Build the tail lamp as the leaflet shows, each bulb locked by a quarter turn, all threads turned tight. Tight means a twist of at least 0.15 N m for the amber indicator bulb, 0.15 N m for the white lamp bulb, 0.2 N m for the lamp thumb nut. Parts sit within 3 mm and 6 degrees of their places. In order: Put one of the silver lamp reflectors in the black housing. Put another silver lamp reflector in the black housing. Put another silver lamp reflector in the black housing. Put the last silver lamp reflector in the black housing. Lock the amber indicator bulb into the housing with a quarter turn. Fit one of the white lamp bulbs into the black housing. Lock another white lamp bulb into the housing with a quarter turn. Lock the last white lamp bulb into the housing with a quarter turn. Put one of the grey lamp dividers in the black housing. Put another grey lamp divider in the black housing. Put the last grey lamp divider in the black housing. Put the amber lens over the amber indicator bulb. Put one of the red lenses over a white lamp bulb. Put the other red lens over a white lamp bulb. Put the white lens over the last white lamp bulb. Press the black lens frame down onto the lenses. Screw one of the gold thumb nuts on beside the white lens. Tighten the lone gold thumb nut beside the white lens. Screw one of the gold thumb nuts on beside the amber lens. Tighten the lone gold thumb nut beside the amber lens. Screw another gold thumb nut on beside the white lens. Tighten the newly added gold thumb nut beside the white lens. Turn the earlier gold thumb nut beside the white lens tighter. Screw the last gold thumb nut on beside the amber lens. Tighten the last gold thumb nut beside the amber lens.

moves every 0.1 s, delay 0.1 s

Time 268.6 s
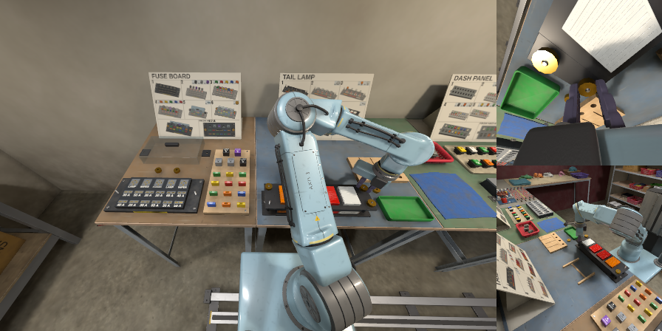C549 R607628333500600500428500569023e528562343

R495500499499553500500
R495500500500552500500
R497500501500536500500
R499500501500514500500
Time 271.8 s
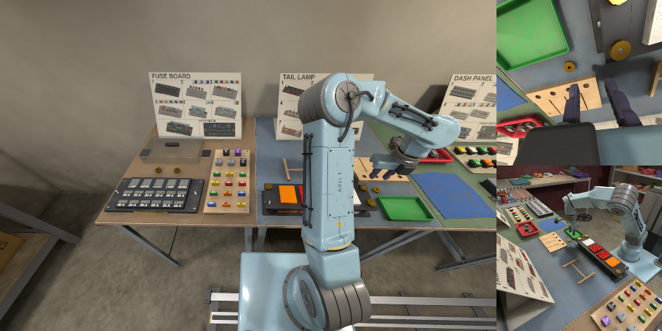C549 R622621341500600500400500500035e544546332

R515505509500449500500e526489487
R513504507501458500500
R509503505501471500500
R505501503500485500500
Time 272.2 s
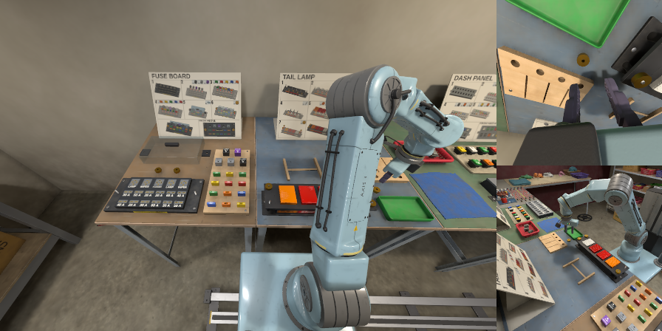C549 R629623344500600500423500436035e555540326

hold
R500500500500499499500
hold
hold
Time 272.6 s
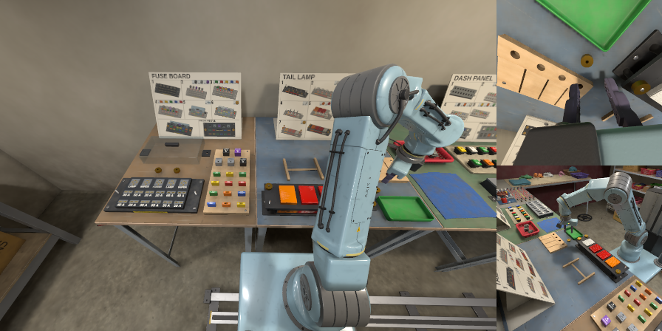C549 R630623345500600500429500429035e557539325

R500510499500501501500
R501519498
R502527498
R502530497
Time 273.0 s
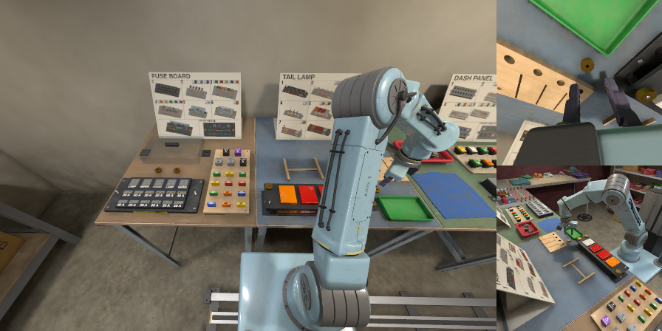C549 R630628344500600500429500430035e558541327

R501528498
R500523499
R499516499
R498512498500500500479
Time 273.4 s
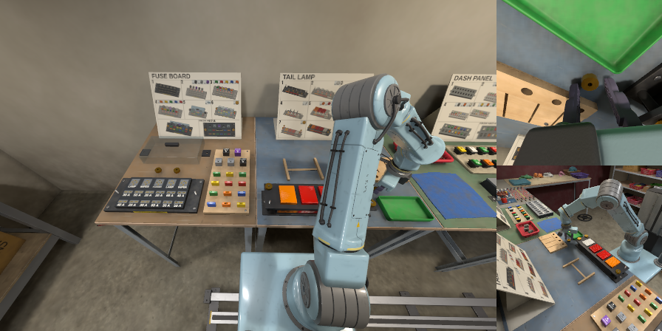C549 R630640344499600500429500430035e561545331

R499506498
hold
hold
hold
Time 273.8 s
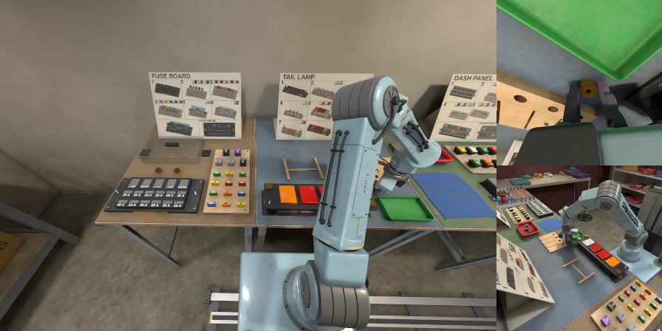C549 R630642343499600500429500430025e562547332

hold
R500498500
R500490500
R500478500
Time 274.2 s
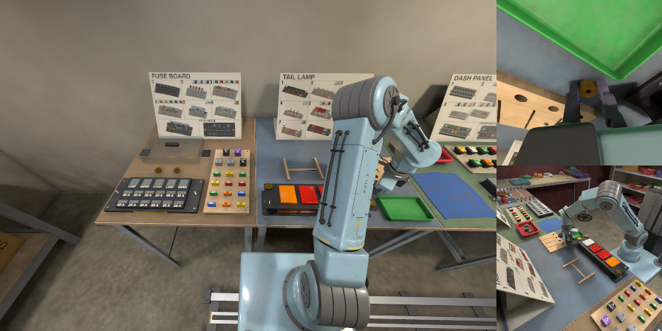C549 R630641343499600500429500430024e562546332

R499464500
R497454500500498500500
R489453497500487500500e484475472
R479460495500473500500
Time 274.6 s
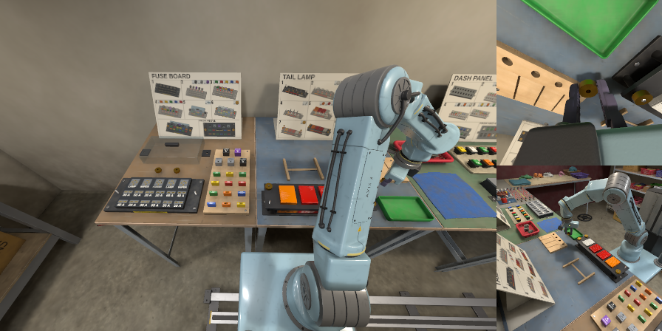C549 R629624343500600500431500428024e558540325

R468475493500461500500
R461490490500453500500
R457498490500448500500
R457500490500448500500
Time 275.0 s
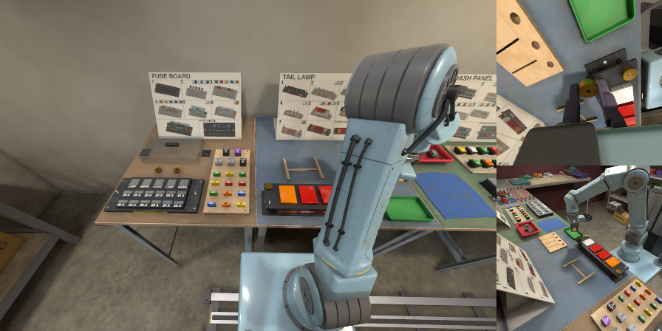C549 R614616339500600500486500401024e552527308

R457500490500448500500
R458500490500449500500
R459500490500450500500
R459500490500449500500
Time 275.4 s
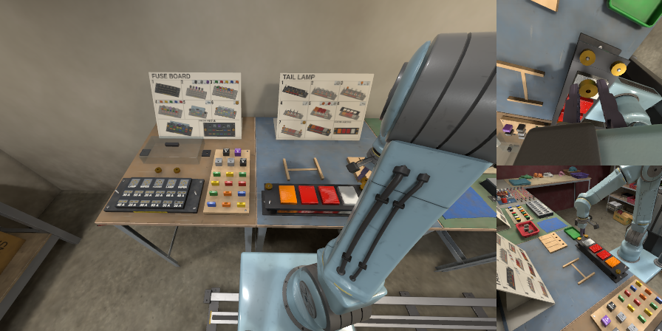C549 R596616335500600500560500420024e550519288

R458499489500448500500
R458499490500449500500
R458500490500450500500
R458500490500449500500
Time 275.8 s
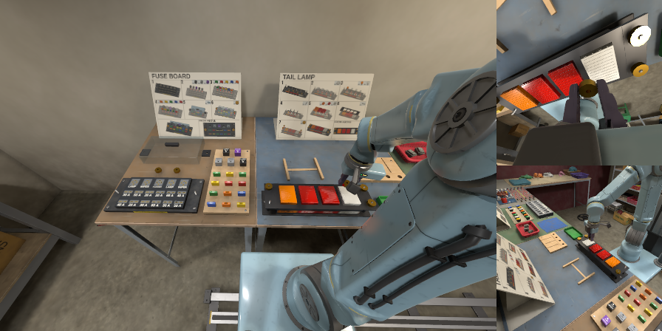C549 R577616331500600500599500486024e551516272

R459500490500449501500
R459500490500449501500
R458500489500449500500
R459500490500450500500
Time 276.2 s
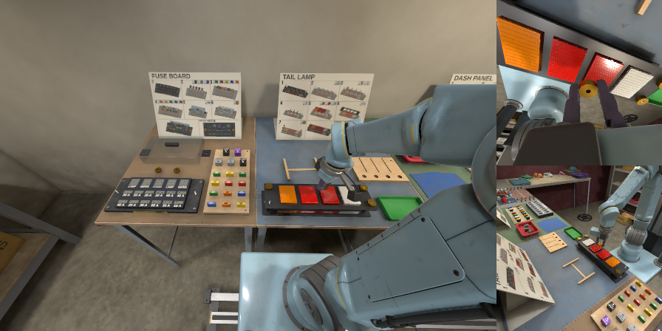C549 R559616327501600500580500560024e553516263

R459500490500449501500e508500493
R458500490500448501500
R458499490500448501500
R459500490500450501500
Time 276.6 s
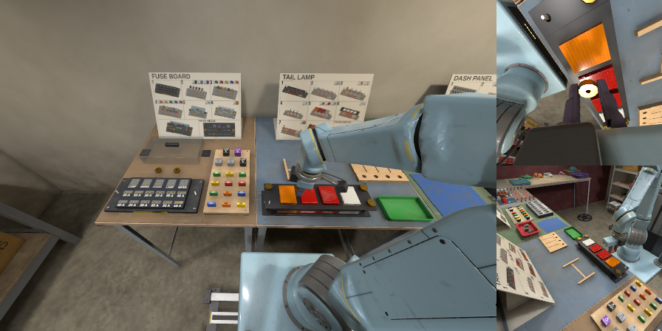C549 R541616323501600500514499599024e556516259

R459501490500450501500
R461502491500453501500
R473507494499468500500
R486512497499483500500
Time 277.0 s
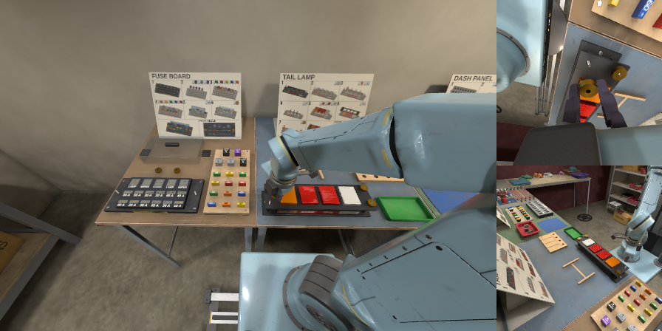C549 R524616319500600501445500584024e554516261

R494509499500493501500
R498503500
R500500500500500500500
hold
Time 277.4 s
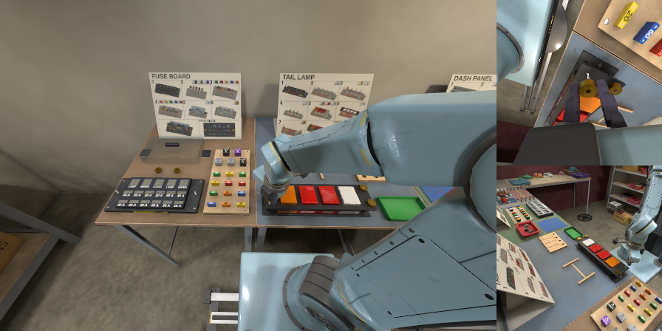C549 R521620318500600500437500578024e551515263

R500500500500499500500
R501501501500494500500
R502502503500489500500
R502503504500486500500
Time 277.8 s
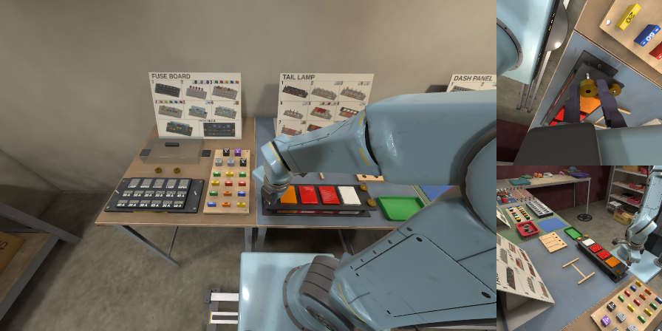C549 R521620318500600500432500573024e551515264

R502503503500484500500
R502503503500483501500
R502503503500483501500
R502504504500483500500
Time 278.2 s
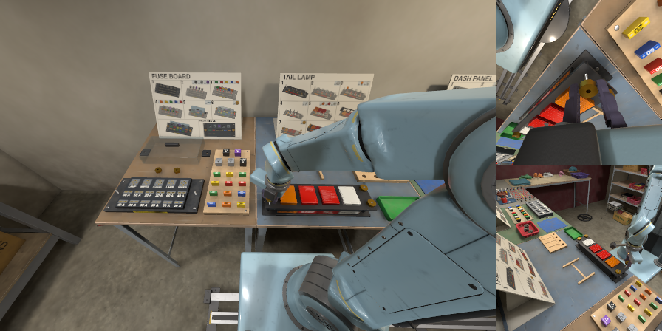C549 R522621320500600500416500555024e549515265

R502506503500485500500
R502509502500491500500
R501510501501496500500
R500510500
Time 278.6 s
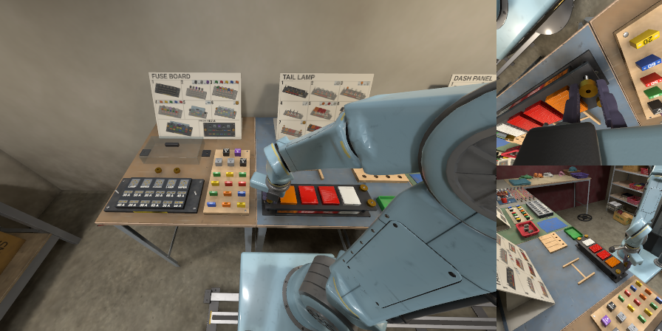C549 R523624321500600500408500539024e547516268

R500510500500503500500
R499506498500520500500
R498502496500537500500
R496501496500545500500
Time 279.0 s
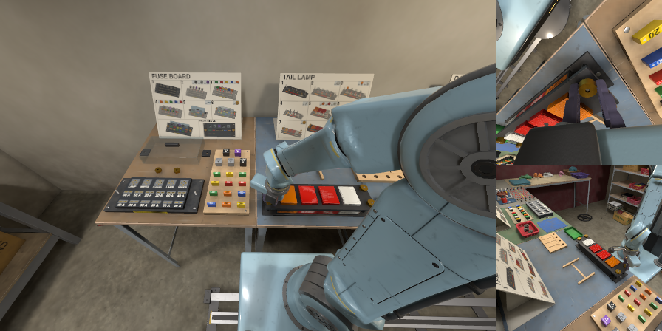C549 R523628321500600501417499556023e544516270

R496501496499547500500
R495501497499547500500
R495501498500547500500
R494501499500547500500
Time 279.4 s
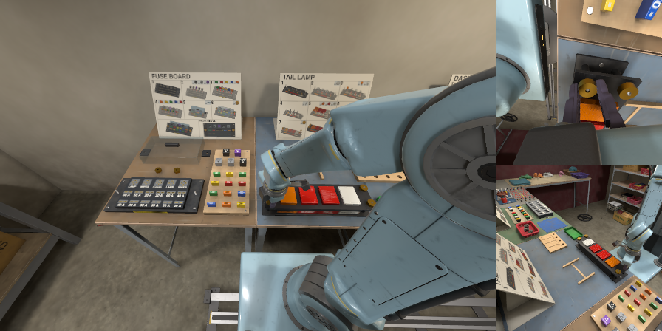C549 R521628319500600501473499596023e544516269

R494501500499547500500
R494501501499548500500
R494501502500549499500
R495501503500549499500
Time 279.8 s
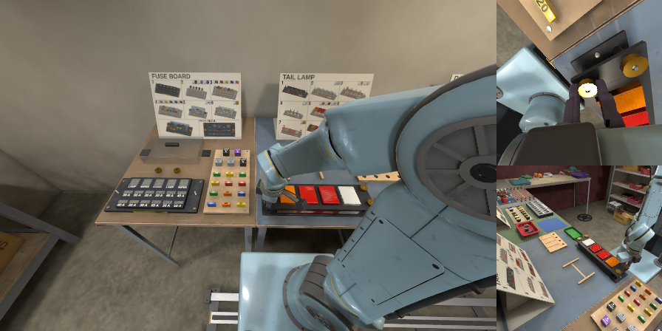C549 R519628319500600501543499590023e543516270

R495501504499550500500
R496501505500551500500
R497501505500551500500
R498501506500552500500
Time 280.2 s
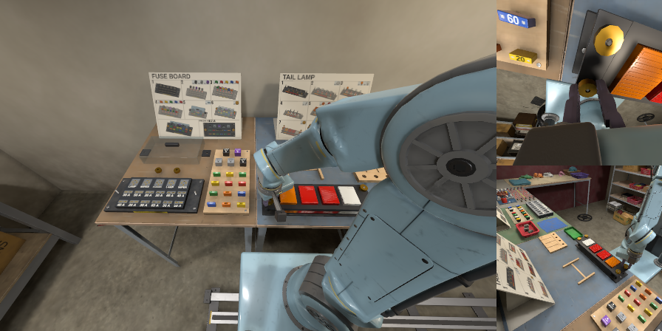C549 R518628321501600500593499536023e541516271

R499501506500553500500
R500501506500553500500e492501502
R501501506500553500500
R502501506500555500500
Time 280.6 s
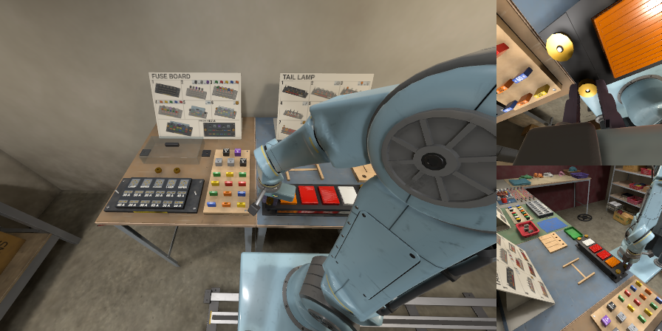C549 R518628323500600500592500461023e539517272

R503501505500555500500
R504501504500553500500
R505501503500552500500
R505501502500552499500
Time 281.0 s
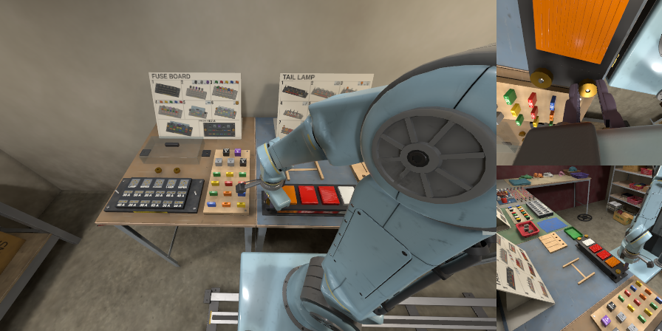C549 R519628325499600500534500406023e538517273

R505501501500551499500
R505501500500551500500
R505501499500551500500
R504501498500550500500
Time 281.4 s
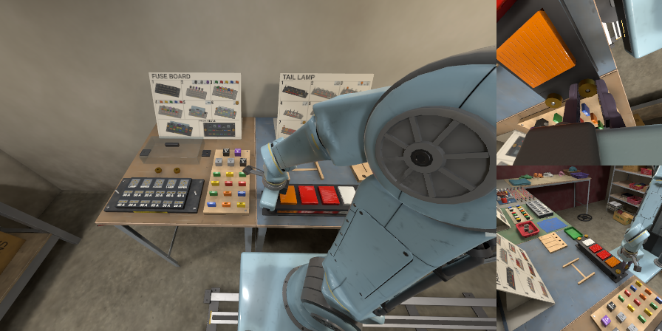C549 R521628325500600500459500409023e539517272

R504501497500547500500
R502501498500531500500
R501501499500512500500
hold
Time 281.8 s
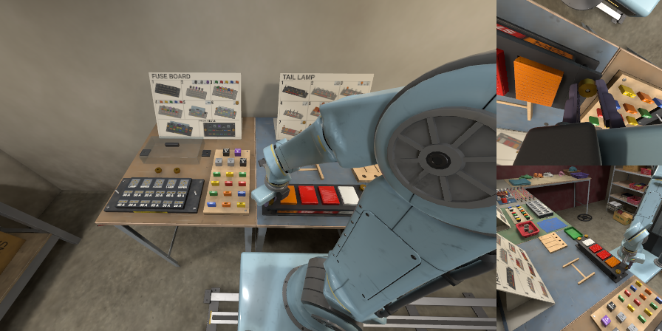C549 R523628324499600501417500444023e540516271

hold
R501501501500495500512
R501501503499487500500
R499501505499473500500
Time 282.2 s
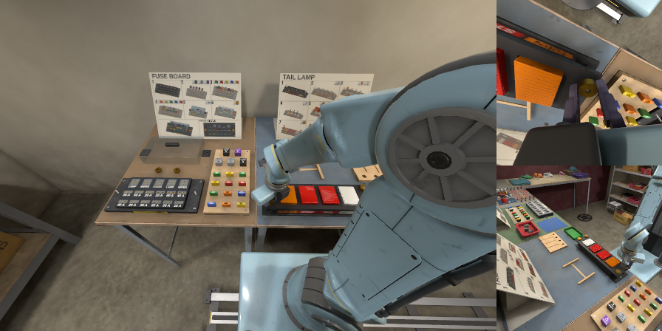C549 R523628324499600500420500440027e541516271

R497500505500460500500
R495499504501452500500
R494499503500449500500
R493500502500448500500
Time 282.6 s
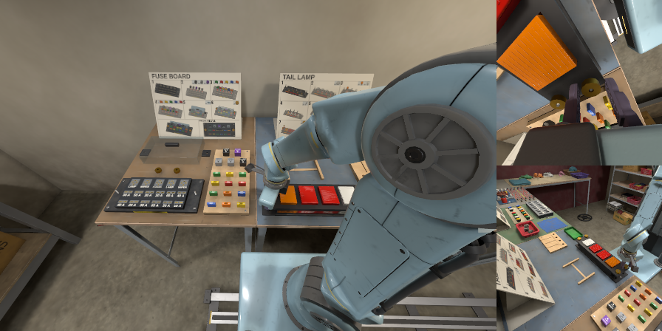C549 R521628326500600500469500405035e539517273

R492500500500447501500
R493500498500447501500
R493500497500446500500
R494500496500446500500
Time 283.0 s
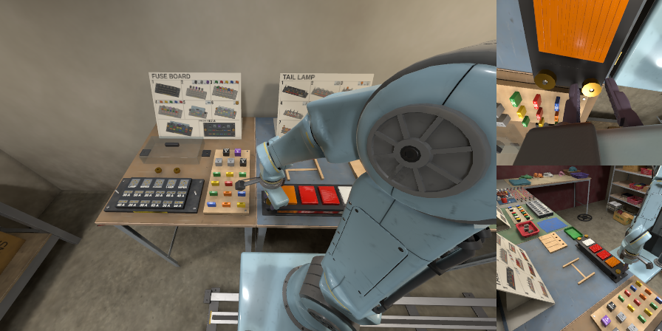C549 R518628326500600500547500412035e538517274

R495500494500446500500
R496500493500446500500
R497500493500446500500
R499500492500446500500
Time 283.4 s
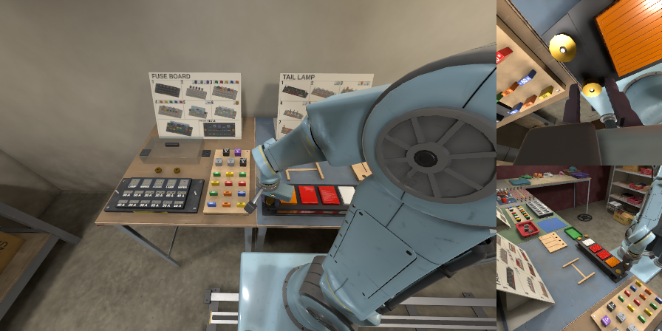C549 R516628323500600500597500474035e539517273

R501500492500447500500
R503500493500448501500
R504500494500449501500
R505499494500450500500
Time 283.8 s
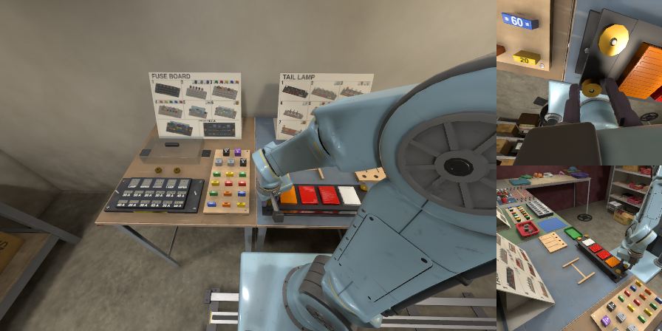C549 R517628320500600500586500551035e541516271

R505499495500450500500
R506500497500451500500
R506500498500451500500
R506500499500452501500
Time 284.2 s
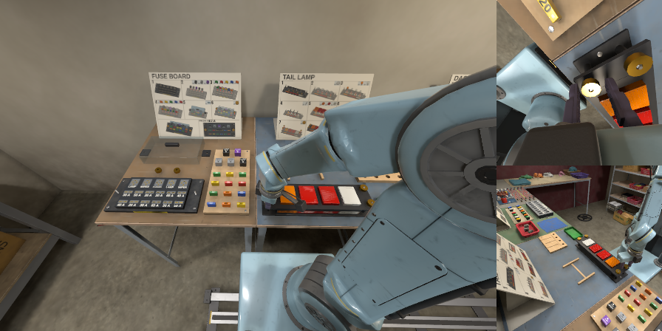C549 R519628318501600500528500596035e543516269

R507500500500452501500
R507500501500453500500
R506500502500455500500
R505500504500459501500
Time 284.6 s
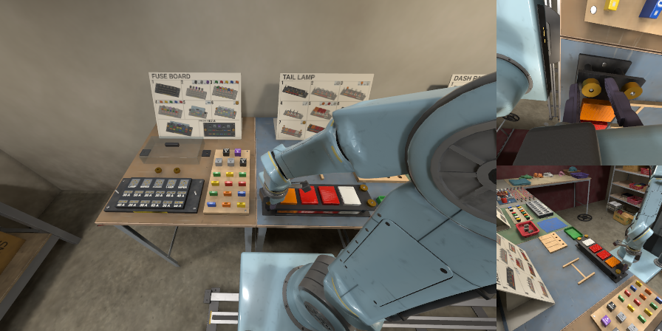C549 R522628318501600500457500590035e545516269

R502500504500470501500
R500500504500483500479
R498500502500498500500
R498500500500513500500
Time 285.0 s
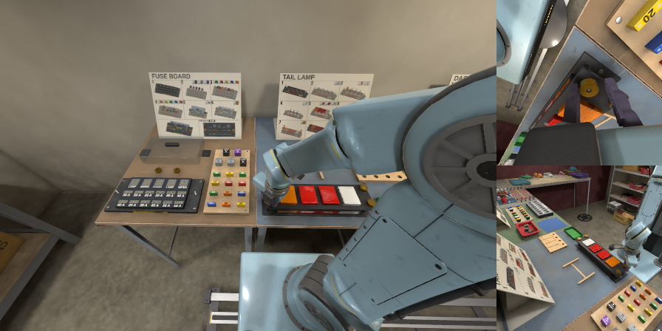C549 R523628320500600500427500569033e544516269

R496500499500531500500
R495500498500543500500
R495500499500547499500
R495500499500547499500
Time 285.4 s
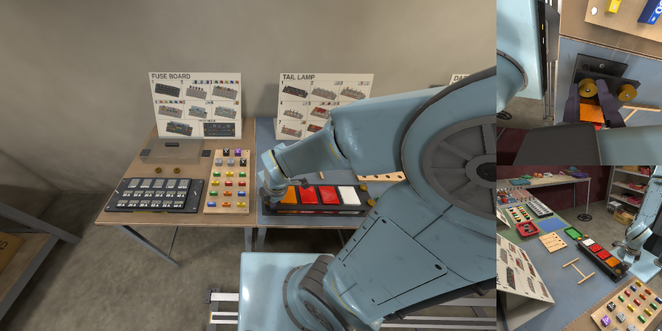C549 R521628319500600500468500595023e544516269

R494500500500548500500
R494500501500550500500
R495500502500549499500
R495500503500548499500
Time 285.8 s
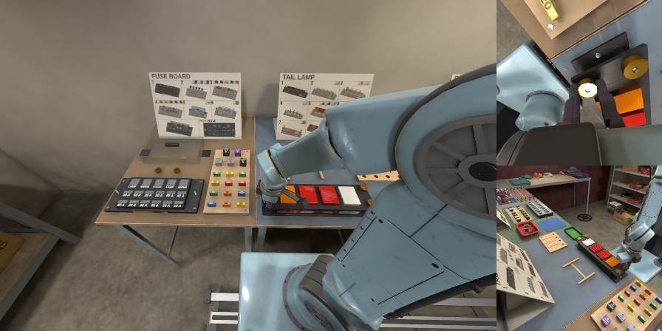C549 R519628319500600500539500592023e543516270

R495500504500549499500
R496500504500550500500
R497500505500551500500e493501501
R498500505500551499500
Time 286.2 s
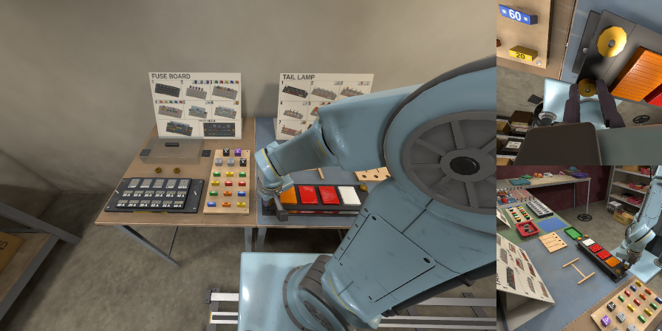C549 R518628321500600500591500542023e542516271

R498500506500559499500
R500500506500559499500
R501500506500555499500
R502500505500554499500
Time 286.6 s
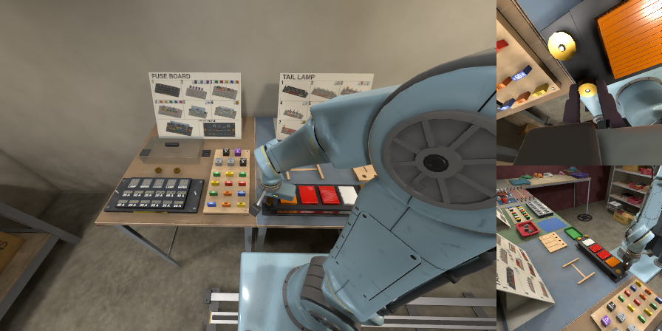C549 R518627323500600500593500464023e539516272

R503500505500554499500
R504500504500552500500
R504500503500552500500
R505500502500551500500
